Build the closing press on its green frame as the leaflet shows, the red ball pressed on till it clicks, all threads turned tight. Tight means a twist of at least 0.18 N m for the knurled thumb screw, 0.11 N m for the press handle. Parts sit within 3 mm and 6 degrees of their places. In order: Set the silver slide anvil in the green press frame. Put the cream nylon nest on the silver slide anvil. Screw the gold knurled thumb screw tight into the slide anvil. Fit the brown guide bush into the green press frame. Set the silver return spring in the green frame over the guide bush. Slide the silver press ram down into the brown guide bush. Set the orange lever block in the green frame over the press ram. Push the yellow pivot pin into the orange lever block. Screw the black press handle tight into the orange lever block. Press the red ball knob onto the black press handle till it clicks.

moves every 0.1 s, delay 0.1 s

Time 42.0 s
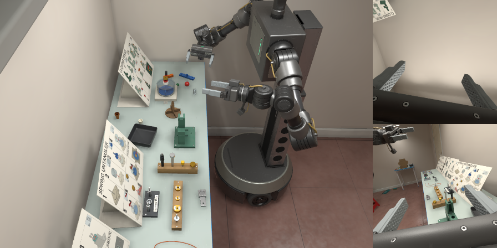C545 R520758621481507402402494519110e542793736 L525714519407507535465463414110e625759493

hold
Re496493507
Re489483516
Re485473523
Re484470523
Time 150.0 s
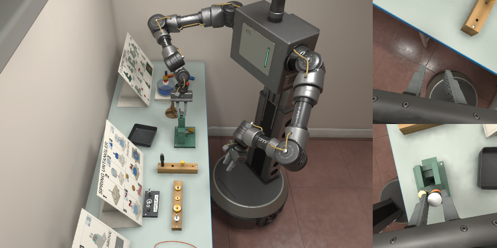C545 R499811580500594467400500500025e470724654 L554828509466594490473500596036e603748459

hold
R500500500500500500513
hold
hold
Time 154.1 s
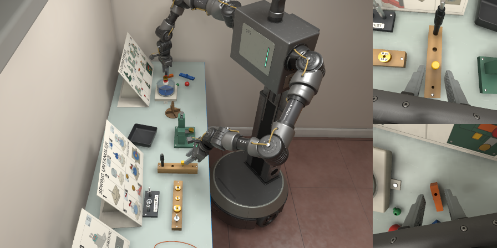C545 R471842709500600500455500589031e500717720 L505826518443582509516500599039e588749467

R500514500
hold
R501500500
R501500500500500500470
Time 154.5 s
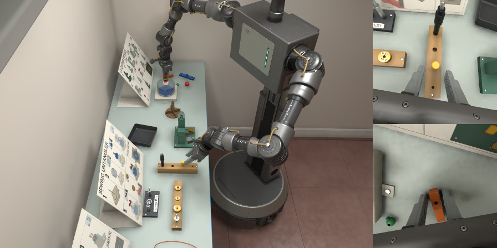C545 R471848709500600500455500589030e498721716 L505826518443582509516500599039e588749467

R500500500
hold
hold
hold
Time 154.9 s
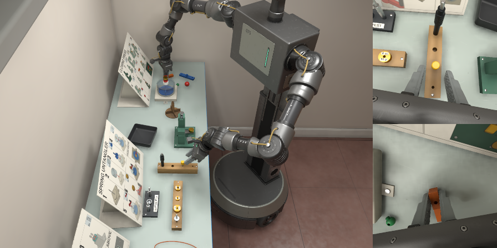C545 R471848709500600500455500589016e498722716 L505826518443582509516500599039e588749467

hold
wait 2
R500490500
R500480500
R501470500500502500500
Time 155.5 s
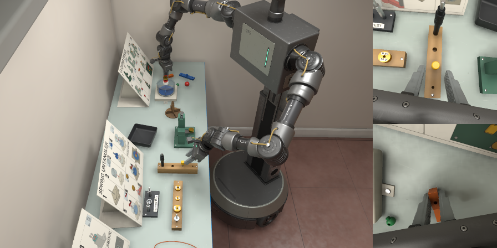C545 R471847709500600500455500589016e498721717 L505826518443582509516500599039e588749467

R501463497500505500500 L501500500
R503452493500510501500
R504442486500515501500
R506439476500521501500
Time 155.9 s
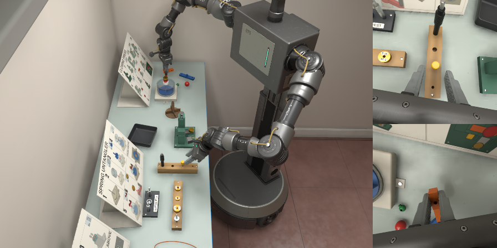C545 R472833708499600500461500592016e505712724 L505826518443582509516500599039e588749467

R506443464499525501500
R506451453499528501500
R505460445499529501500
R504469437499530501500
